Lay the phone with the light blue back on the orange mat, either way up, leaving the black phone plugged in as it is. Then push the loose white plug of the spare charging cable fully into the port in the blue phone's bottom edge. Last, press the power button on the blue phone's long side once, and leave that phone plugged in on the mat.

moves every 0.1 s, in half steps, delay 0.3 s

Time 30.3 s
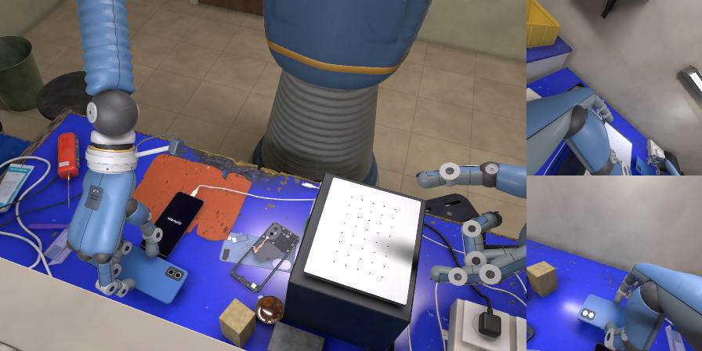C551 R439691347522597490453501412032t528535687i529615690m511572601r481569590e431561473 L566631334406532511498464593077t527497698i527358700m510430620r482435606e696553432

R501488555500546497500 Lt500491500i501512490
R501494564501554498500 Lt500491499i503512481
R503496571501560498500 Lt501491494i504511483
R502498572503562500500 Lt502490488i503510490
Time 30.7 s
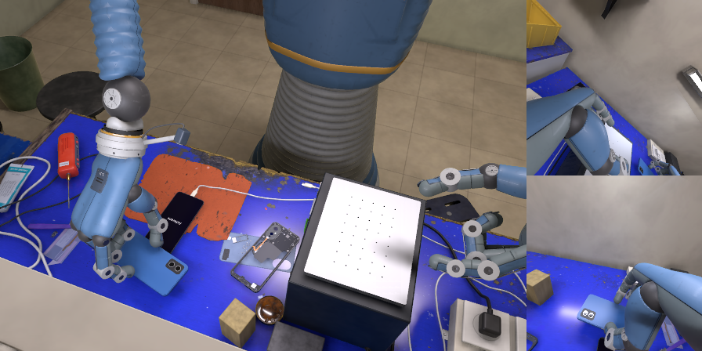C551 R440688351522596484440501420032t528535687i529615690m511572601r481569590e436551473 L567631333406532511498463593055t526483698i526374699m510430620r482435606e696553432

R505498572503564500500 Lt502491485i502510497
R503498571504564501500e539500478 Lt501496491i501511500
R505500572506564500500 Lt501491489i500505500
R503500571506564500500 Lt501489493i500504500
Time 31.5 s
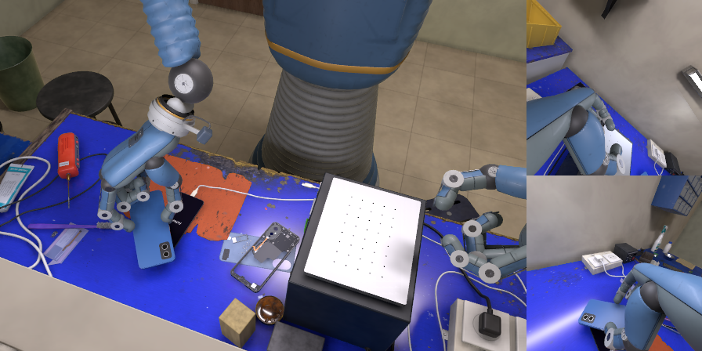C551 R440687372507596471402501479032t528535687i529615690m511572601r481569590e443543472 L566631333406532511498464593019t529459677i532399679m510430620r482435606e696553432

R513502563506566500500t502517495i501482494 Lt500500499i500501500m500500499r500500501
R513502563503566500500 Lt500501499i500502499r499500500
R514502561503564500500 Lt501497499i501505498m500500497r500500497
R515500560503564500500 Lt500499500i500501500m500500501r500500499
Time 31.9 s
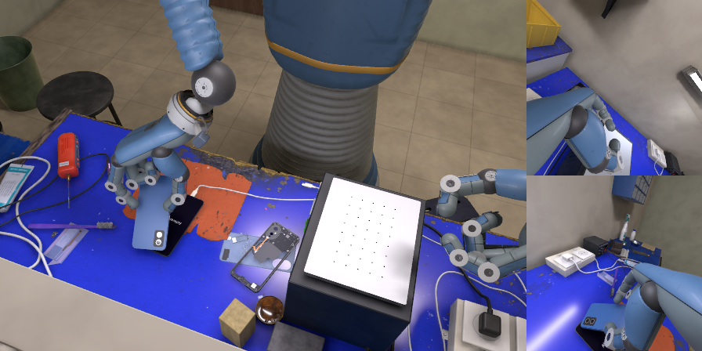C551 R441686383495596471402502522032t528535687i529615690m511572601r481569590e450545468 L566631334406532511498464593009t529450676i532401678m511430619r482435606e696553432

R515502560504564498500 Lt500498501i500498501r500500501
R515502557503564497500 Lr500500502
R515502557503564497500
R515502557501564498500
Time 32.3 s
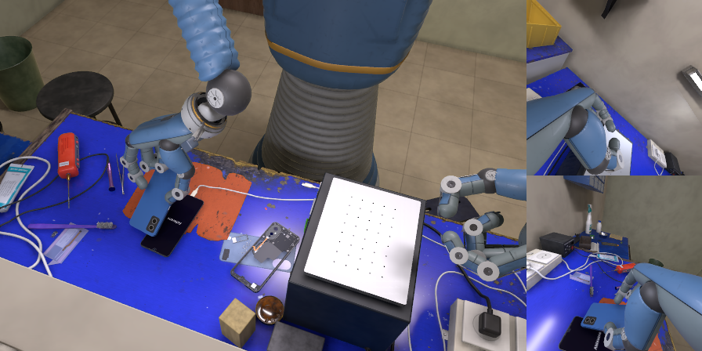C551 R442687392486596474415502553032t529535687i528615689m511572601r481569590e453548466 L566631334406532511498464593006t530449675i532404677m511430617r481435604e696553432

R515502557501564498500
R515504554501562498500
R513506553503558497500
R511510549503552497500
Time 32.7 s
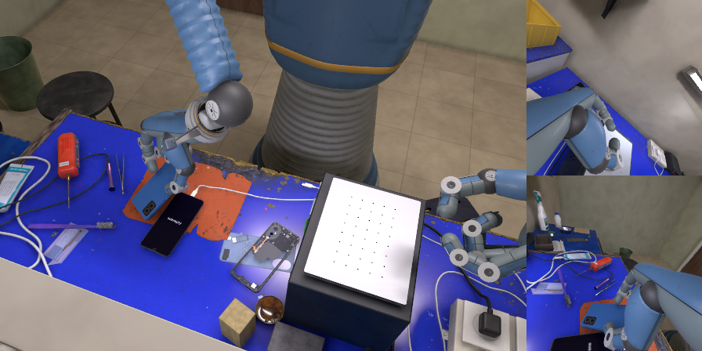C551 R444687401478596481440502580033t529535687i528615689m511572601r481569590e454553464 L566631333406532511498464593007t530449676i532401679m511430620r481435606e696553432

R511518543503544497500
R509522536501534498500
R507524529501524498500
R505524522501516498500e493544496
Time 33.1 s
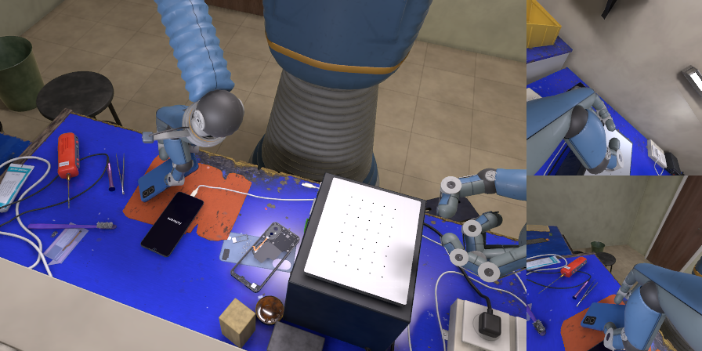C551 R446689410473596490471502596033t529535687i528615689m511572601r481569590e452558463 L566631333406532511498464593007t530449676i532401679m511430620r481435606e696553432

R504522517500510497500
R503520513500506497500
R502514510t500518495
R500508506500502500500
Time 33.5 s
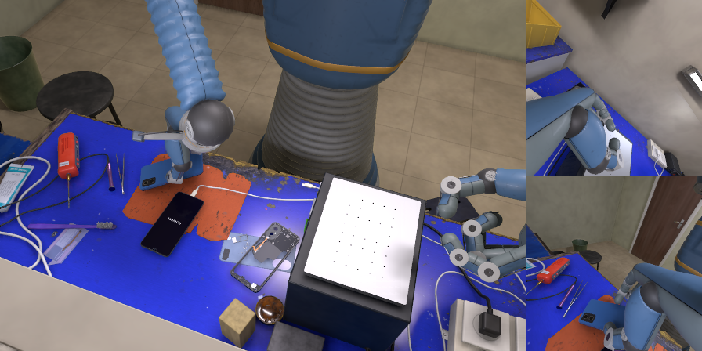C551 R447693415472596495488502599033t530535687i528615689m511572601r481569590e450563463 L566631333406532511498464593007t530449676i532401679m511430620r481435606e696553432

hold
hold
R499496504
R499496504
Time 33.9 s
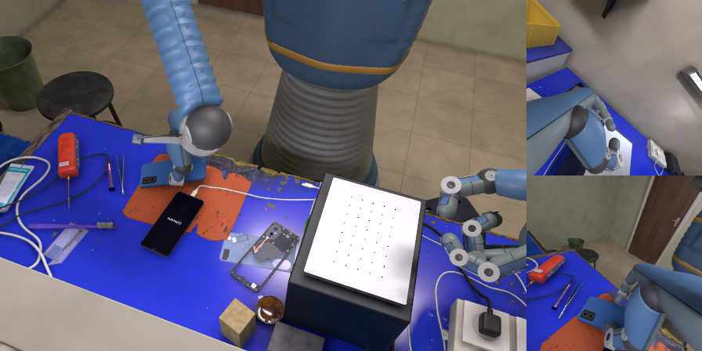C551 R447696416473596496491502600033t529535687i528615689m511572601r481569590e448566463 L566631334406532511498464593007t530449676i532401679m511430620r481435606e696553432

hold
hold
hold
L499494504
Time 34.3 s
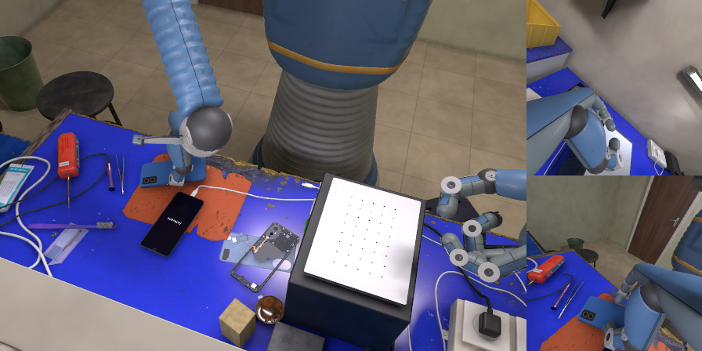C551 R448696416472596496491502600033t529535687i528615689m511572601r481569590e449566463 L566631333406532511498464593007t530449676i532401679m511430620r481435606e696553432

R499498502 L499492507
Rt499518495i503482494
R497498503
L499494504
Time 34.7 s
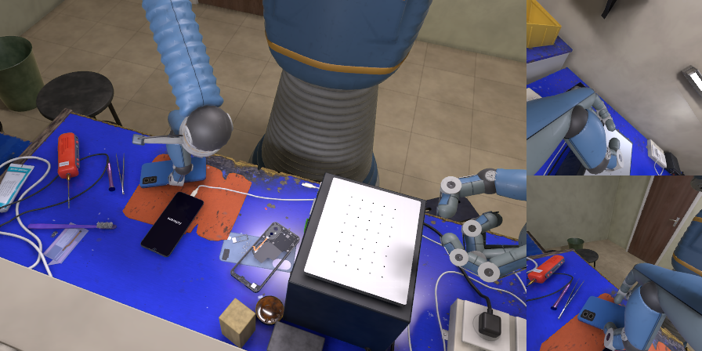C551 R448696416472596496491502600033t529535687i528615689m511572601r481569590e449566463 L566631334406532511498464593007t530449676i532401679m511430620r481435606e696553432

hold
hold
hold
hold
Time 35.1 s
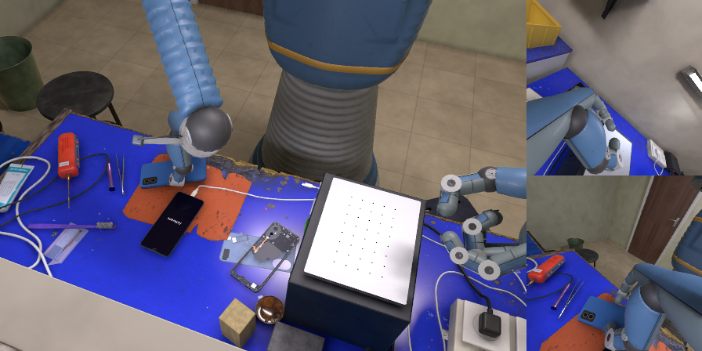C551 R447697416472596496491502600033t528534687i529614689m511572601r481569590e449566463 L566631334406532511498464593007t530449676i532401679m511430620r481435606e696553432

hold
hold
hold
hold
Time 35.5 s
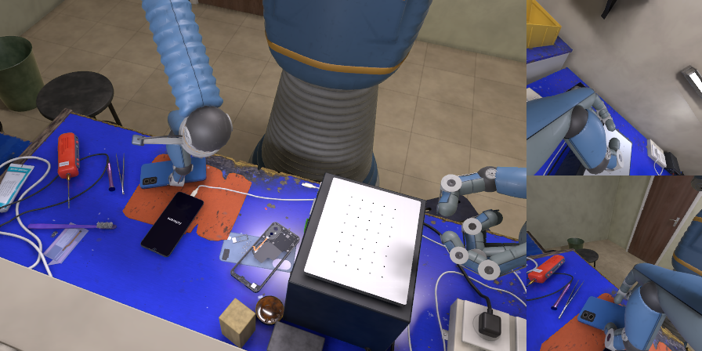C551 R447697416472596496491502600033t527534687i529614689m511572601r481569590e449566463 L566631334406532511498464593007t530449676i532401679m511430620r481435606e696553432

hold
hold
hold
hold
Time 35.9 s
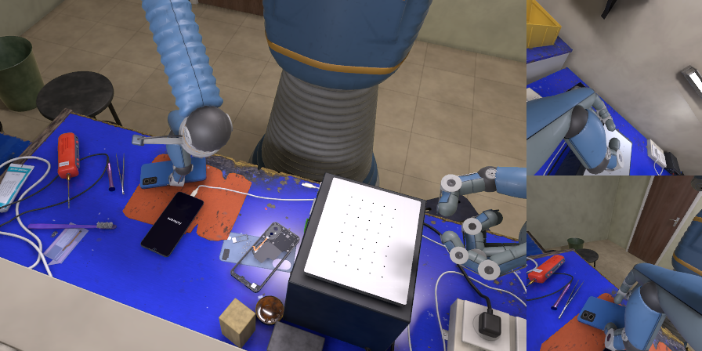C551 R447697416472596496491502600033t527534687i529614689m511572601r481569590e449566463 L566631334406532511498464593007t530449676i532401679m511430620r481435606e696553432

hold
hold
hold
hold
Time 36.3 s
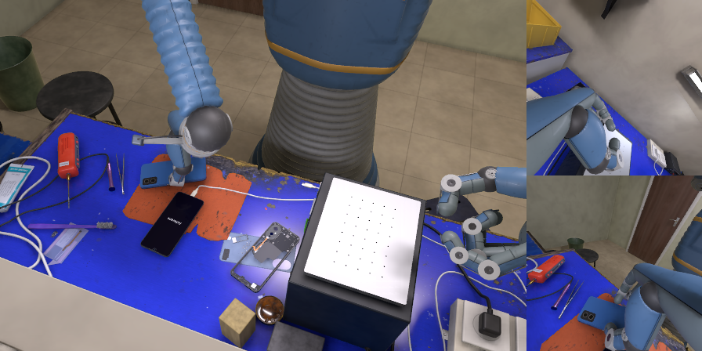C551 R447697416472596496491502600033t527534687i529614689m511572601r481569590e449566463 L566631334406532511498464593007t530449676i532401679m511430620r481435606e696553432

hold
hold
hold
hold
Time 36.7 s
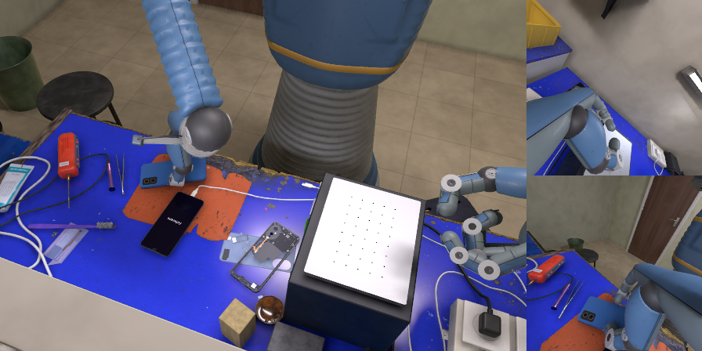C551 R447697416472596496491502600033t527534687i529614689m511572601r481569590e449566463 L566631334406532511498464593007t530449676i532401679m511430620r481435606e696553432

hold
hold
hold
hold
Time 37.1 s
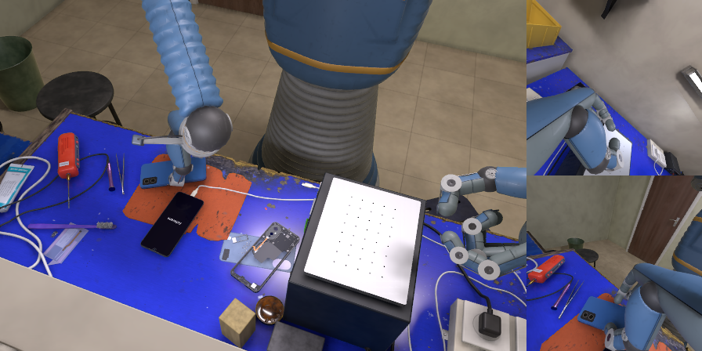C551 R447697416472596496491502600033t527534687i529614689m511572601r481569590e449566463 L566631334406532511498464593007t530449676i532401679m511430620r481435606e696553432

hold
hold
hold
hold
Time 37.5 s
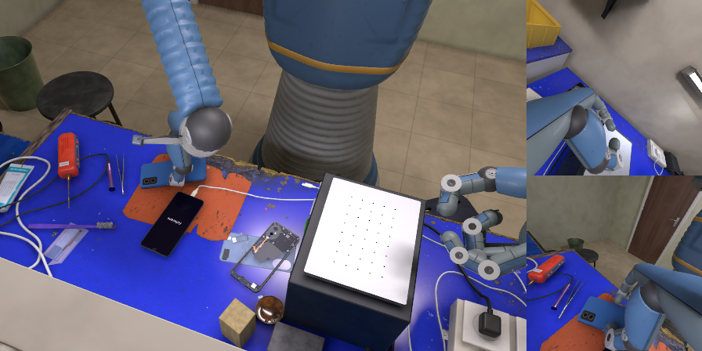C551 R447697416472596496491502600033t527534687i529614689m511572601r481569590e449566463 L566631334406532511498464593007t530449676i532401679m511430620r481435606e696553432

R499500502t502518495
R499504502
R499506502
R499508504t501514496i502487496
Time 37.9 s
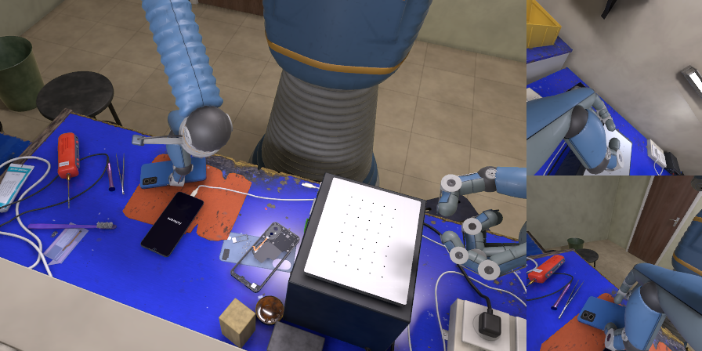C551 R447697416472596496491502600033t527534687i529614689m511572601r481569590e449566463 L566631334406532511498464593007t530449676i532401679m511430620r481435606e696553432

Rt500505499i501496499
Rt500500501i500501502
Rt499498503i499502503
R499494502i499501503
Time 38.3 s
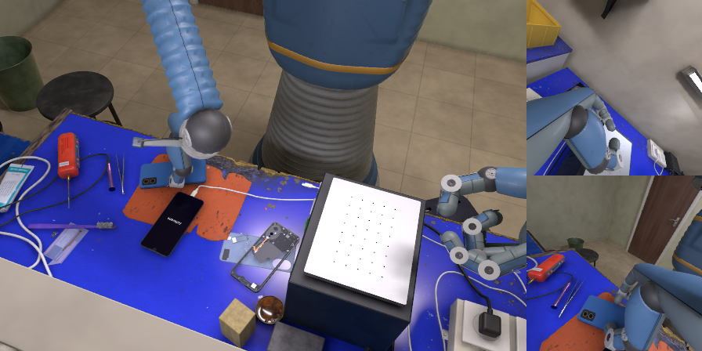C551 R447698416472596496491502600033t528534687i529614689m511572601r481569590e449568463 L566631334406532511498464593007t530449676i532401679m511430620r481435606e696553432

Rt499499502i499501501m500499504r500498504
Rt500499500i500502500m500498511r500498508
Ri500503500m500497512r500498508
Rt500498500m500499511r501499509
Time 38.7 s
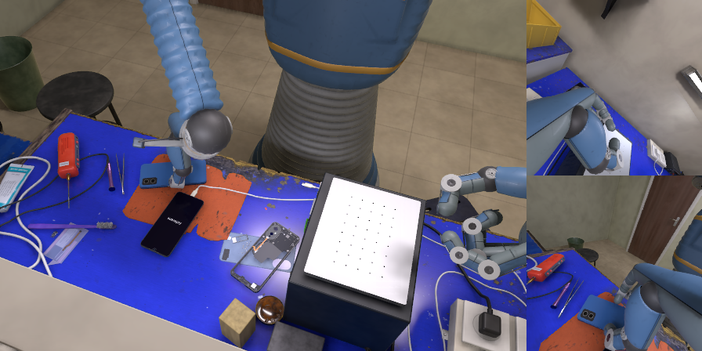C551 R447698416472596496491502600036t527532690i528616692m511572601r481569590e449567463 L566631334406532511498464593007t530449676i532401679m511430620r481435606e696553432

Rt500498501m500500507r501498508
Rm500501505
R500496503i499501500r500499503 L498494509498500499500
R500492503 L496494517497502497500
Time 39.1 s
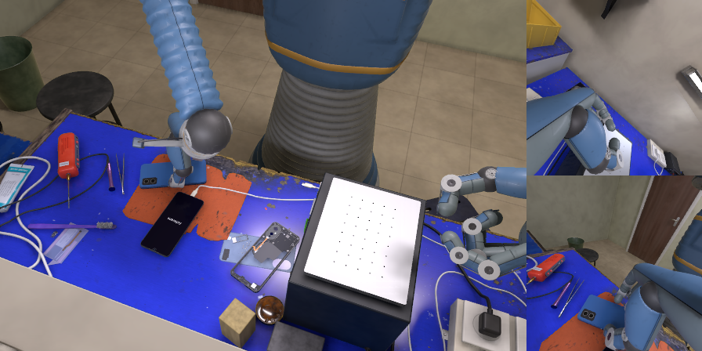C551 R447698416472596496491502600036t527531690i528619692m511569616r481566602e449567463 L566631334406532511498464593007t530449676i532401679m511430620r481435606e696553432

R500486503m500500501 L490496534494506495500
R499482504 L485496552491508489500
R497476503500498500500 L481496573487512487500
R497468503500494500500 L474494596483516483500
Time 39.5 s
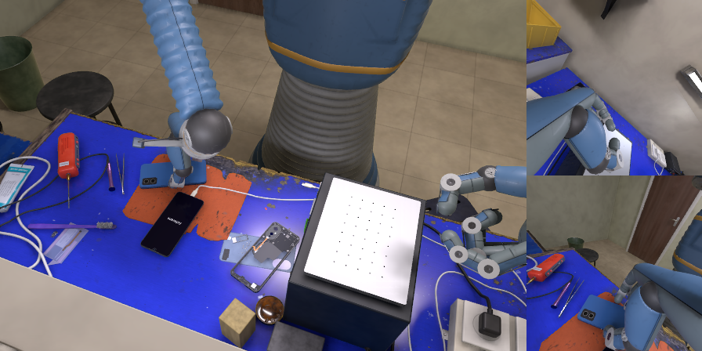C551 R447698416472596496491502600038t527530691i527620692m511570619r482564606e449567463 L566631335406533511498464593007t530449676i532401679m511430620r481435606e697552432

R497464503500484500500 L471496616481520479500
R496462505500468500500 L465496632476524475500
R495470506501450498500 L462496643475526474500
R493478505503432500500 L459498648475528474500
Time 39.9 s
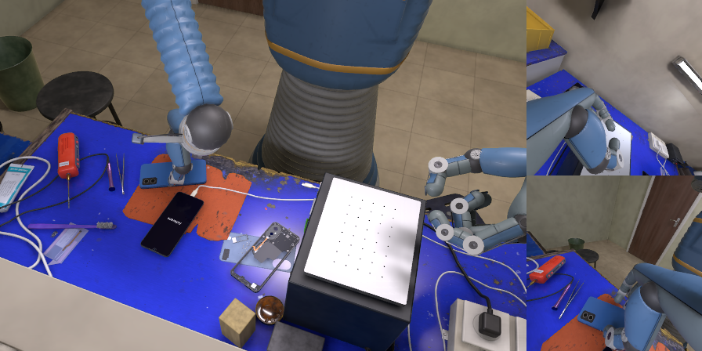C551 R447695416472596496490502599038t527530691i527620692m511570620r482564606e448565464 L564631345409540513501471596007t530449676i532401679m511430620r481435606e698549435

R493488505504422498500 L458500650476528472500
R493492505504414498500 L458504647476528472500
R492494504503412500500 L457512642478526471500
R491494505503412500500 L455524632479524472500
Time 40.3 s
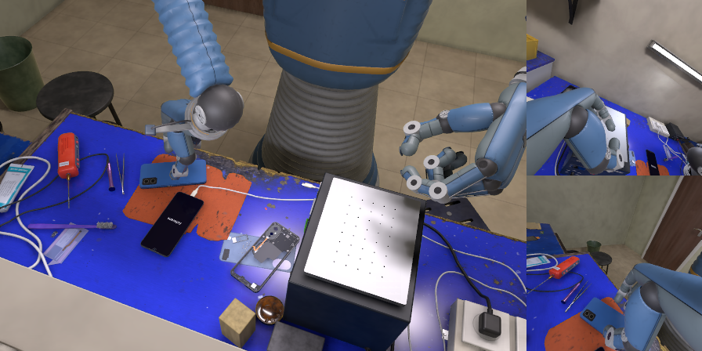C551 R447690416475596489465502594038t527530691i527620692m511570620r482564606e448556466 L559632368418554517510484598007t530449676i532401679m511430620r481435606e698539440

R489496504500412500500 L452538616482522472500
R488496505499412502500 L449556601483520470500
R485496506494412500500 L445572584486516470500
R485496506492412501500 L442586569488512471500
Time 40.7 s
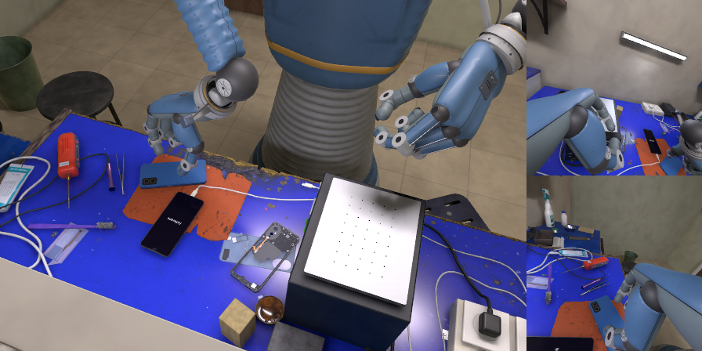C551 R446689416484597480423501564038t527530691i527620692m511570620r482564606e447546469 L553635391430569518521496598007t530449676i532401679m511430620r481435606e690525442

R483496504490414499500 L444596557489508473500
R485498506490416499500e453468544 L449598546489506475500
R483498504490418499500e438480552 L455596535491504477500
R485498506488420498500e418494564 L459592523491504479500e346532450
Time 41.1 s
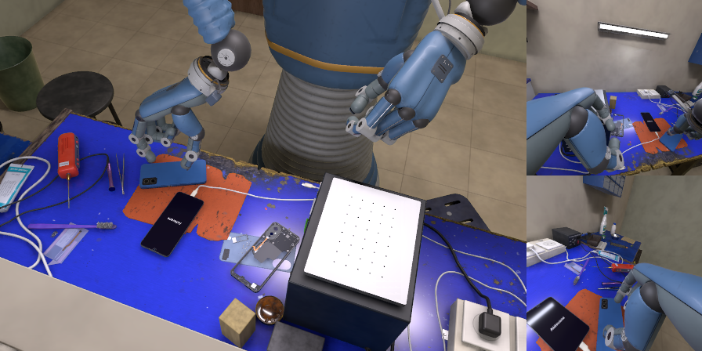C551 R444689415496596472401501517038t527530691i527620692m511570620r482564606e442537476 L545647406444582516529502596007t530449676i532401679m511430620r481435606e667515435

R483498504490420497500t500501499i500499500e394510580 L467590514491502479500e356538460
R483500501490420494500t500500499i500499499e377524598 L472588505491502479500e366544466
R480500499491416492500t500500499 L477586499493502481500
R480504499492414491500 L485580493494500482500
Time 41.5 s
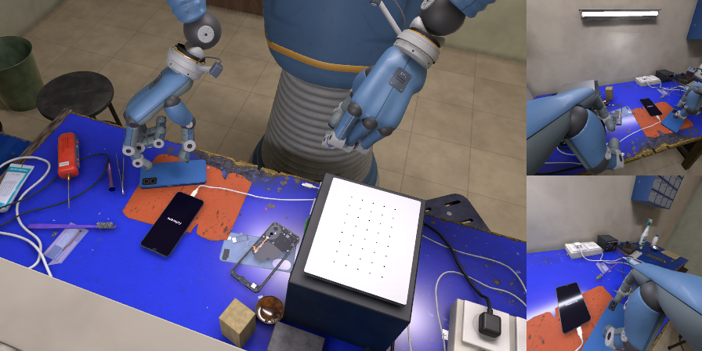C551 R443689415512594468406501467038t527530691i527620692m511570620r482564606e431532485 L538664412457589512532503595007t530449676i532401679m511430620r481435606e638517425

R478504498493414489500 L489570488494500485500
R480504496495416488500 L495554488495500488500
R480504496495420488500 L499542489495500491500
R478508498493428489500 L501530490
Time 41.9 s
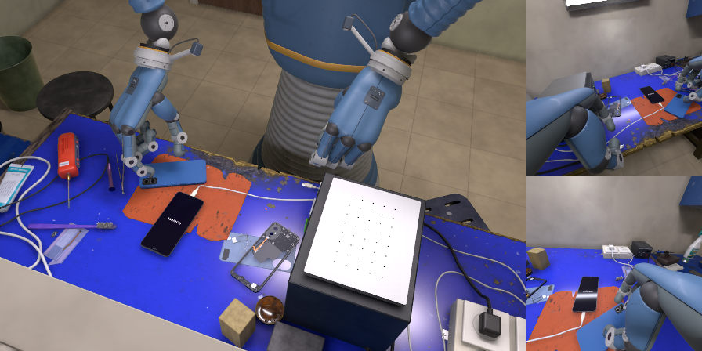C551 R442690415531592475433502426037t527531690i527619692m511570620r482564606e411536503 L534679412467594509533503594007t530449676i532401679m511430620r481435606e618524420

R473510498494434492500e424662585 L502522494497498495500
R473514498494444492500e452642551 L503514497
R480514496494456492500e475616521
R488514498494472492500e488588505
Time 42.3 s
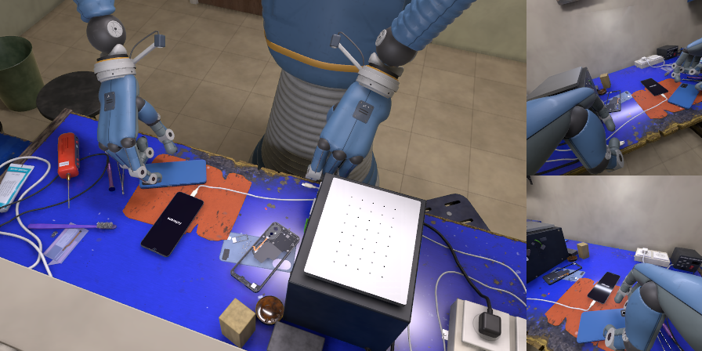C551 R441692414545589494478505403038t527531690i527619692m511570620r482564606e393553522 L533688409473596506533503594007t530449676i532401679m511430620r481435606e608529419

R496512499e494558500 L502498501
R497508500
hold
R501498498497502500500
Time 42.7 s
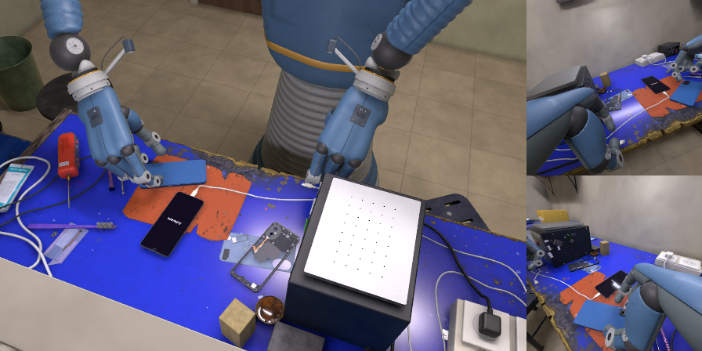C551 R438695415548587507509503400038t527531690i527619692m511570620r482564606e387571528 L533690409475597505533504594007t530449676i532401679m511430620r481435606e606530419

hold
hold
hold
R502496501500500500500
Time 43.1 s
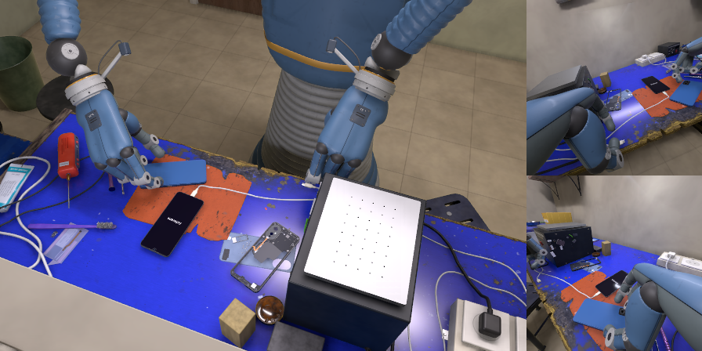C551 R437696415550587506510502401038t527531690i527619692m511570620r482564606e386574529 L532690409475597505533504594007t530449676i532401679m511430620r481435606e605530419

hold
L503498500
hold
hold
L504498501
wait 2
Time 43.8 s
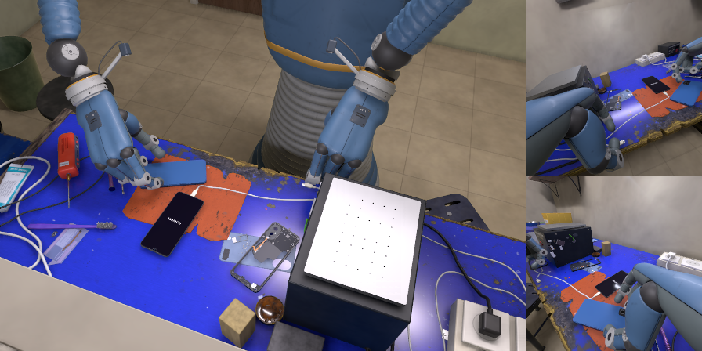C551 R437696415550587506510501401038t527531690i527619692m511570620r482564606e386575529 L533690409475597505533504594007t530449676i532401679m511430620r481435606e606530419

hold
L502504501
L498512499
L498528496
L495540493500502500500
L496544492
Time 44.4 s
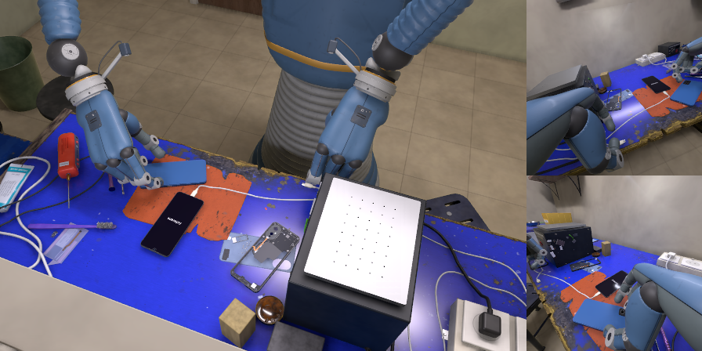C551 R437696415550587506510501400038t527531690i527619692m511570620r482564606e386575529 L533691409475597505533504594007t530449676i532401679m511430620r481435606e606531419

L497542495
R503496503 L498534496
L500526500
L501520498
